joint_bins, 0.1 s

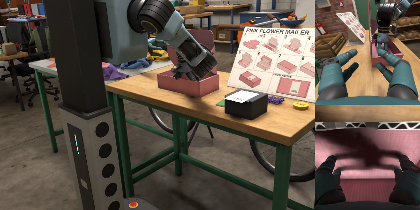R joints 43 9 -62 86 34 -95 -31, 464 5 832, 15 0 -99, -2 100 0, 112, tips 18 -75 126, 19 75 126, -19 74 127, -19 -73 127. L joints 40 49 -39 64 136 -83 -14, 527 228 981, 5 -97 -23, -99 -2 -16, 44, tips 18 30 131, 19 -30 131, -19 -30 131, -19 30 131. Torso joints 722. Base. Camera -612 -980 1282, 62 70 -35, 73 -68 -7

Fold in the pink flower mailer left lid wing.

128 128 128 128 128 128 128 255 128 128 128 128 128 128 128 128 128 128 128 128 127 130 126 130 133 127 126 102 128 128 128 128 128 128 128 128 128 128 128 128 128 128 128 128
